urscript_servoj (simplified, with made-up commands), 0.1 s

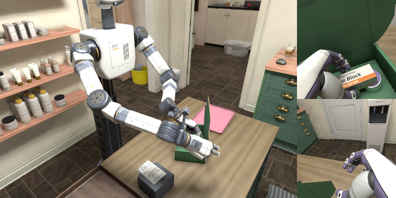R joints 64 24 -60 43 101 -41 8, 774 -140 188, -1 71 -71, 100 2 0, 46, tips 14 16 124, 24 78 125, 6 77 125, -10 40 66, -22 39 59. L joints 40 7 -65 78 -8 -78 104, 623 -11 58, 30 -21 -93, -81 -57 -13, 46, tips 15 -16 125, 24 -77 126, 6 -77 126, -10 -41 66, -22 -39 59. Torso joints 823. Base. Camera 1027 -797 820, -57 65 -50, 76 64 -4
right: servoj([1.1220, 0.4237, -1.0532, 0.7476, 1.7633, -0.7079, 0.1399])
right: rq_move(131)
right: set_thumb([0.014, 0.016, 0.124])
right: set_index([0.024, 0.078, 0.125])
right: set_middle([0.006, 0.077, 0.125])
right: set_ring([-0.010, 0.040, 0.066])
right: set_little([-0.022, 0.039, 0.059])
left: servoj([0.7035, 0.1232, -1.1389, 1.3552, -0.1387, -1.3601, 1.8226])
left: rq_move(132)
left: set_thumb([0.015, -0.016, 0.125])
left: set_index([0.024, -0.077, 0.126])
left: set_middle([0.006, -0.077, 0.126])
left: set_ring([-0.010, -0.041, 0.066])
left: set_little([-0.022, -0.039, 0.059])
set_torso([0.823])
set_base([0.000, 0.000, 0.0000])

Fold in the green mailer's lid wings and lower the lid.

right: servoj([1.1216, 0.4256, -1.0556, 0.7536, 1.7604, -0.7056, 0.1456])
right: rq_move(132)
right: set_index([0.024, 0.077, 0.125])
right: set_little([-0.021, 0.039, 0.059])
left: servoj([0.7046, 0.1948, -1.1194, 1.5282, -0.1097, -1.4429, 1.8089])
left: set_index([0.024, -0.078, 0.126])
left: set_middle([0.006, -0.078, 0.126])
left: set_ring([-0.010, -0.040, 0.065])
left: set_little([-0.021, -0.040, 0.059])
set_base([0.000, 0.000, 0.0001])
